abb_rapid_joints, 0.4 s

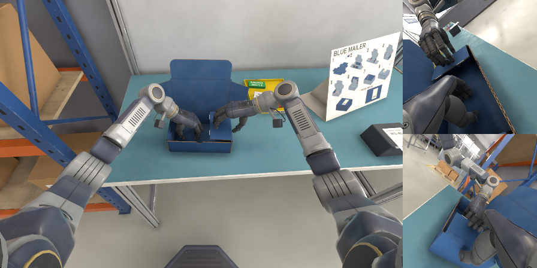R joints 30 51 -47 62 89 -83 -74, 549 -93 986, 3 33 -94, 6 94 33, 59, tips 15 10 124, 21 84 125, 4 85 125, -13 84 121, -27 84 111. L joints 17 55 -52 53 75 -79 -65, 555 50 918, -6 -1 -100, -7 100 -1, 35, tips 15 -22 124, 21 -73 125, 4 -72 125, -13 -73 121, -27 -74 109. Torso joints 654. Base. Head 0 52. Camera 105 0 1508, 62 0 -78, 0 -100 0
T_ROB_R: MoveAbsJ [30.1,51.2,-47.2,62.3,89.3,-83.5,-73.6], vmax, fine, tool0;
T_ROB_R: g_MoveTo 59.5;
T_ROB_R: Set_thumb [15.2,9.9,124.3];
T_ROB_R: Set_index [21.1,84.1,125.3];
T_ROB_R: Set_middle [4.0,84.6,125.4];
T_ROB_R: Set_ring [-12.6,84.5,121.5];
T_ROB_R: Set_little [-27.0,84.3,110.6];
T_ROB_L: MoveAbsJ [16.6,54.7,-51.9,53.0,75.3,-79.4,-65.1], vmax, fine, tool0;
T_ROB_L: g_MoveTo 35.4;
T_ROB_L: Set_thumb [15.0,-21.8,124.5];
T_ROB_L: Set_index [21.0,-72.5,125.5];
T_ROB_L: Set_middle [3.9,-71.9,125.2];
T_ROB_L: Set_ring [-12.7,-72.6,121.4];
T_ROB_L: Set_little [-27.5,-74.5,109.3];
Set_torso [653.5];
Set_base [0.0,0.0,0.0];
Set_head [0.2,51.7];

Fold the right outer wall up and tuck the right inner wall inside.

T_ROB_R: MoveAbsJ [30.5,50.2,-51.4,68.8,79.4,-78.1,-71.8], vmax, fine, tool0;
T_ROB_R: g_MoveTo 33.3;
T_ROB_R: Set_thumb [16.4,28.2,122.4];
T_ROB_R: Set_index [21.1,74.5,124.3];
T_ROB_R: Set_middle [4.4,79.2,124.2];
T_ROB_R: Set_ring [-12.6,78.6,121.5];
T_ROB_R: Set_little [-27.4,80.0,109.4];
T_ROB_L: MoveAbsJ [15.8,54.6,-52.0,50.7,75.2,-79.0,-66.2], vmax, fine, tool0;
T_ROB_L: g_MoveTo 43.9;
T_ROB_L: Set_thumb [13.0,-19.8,124.5];
T_ROB_L: Set_index [21.1,-72.7,125.5];
T_ROB_L: Set_middle [2.9,-84.8,129.2];
T_ROB_L: Set_little [-27.5,-74.6,109.3];
Set_torso [652.7];
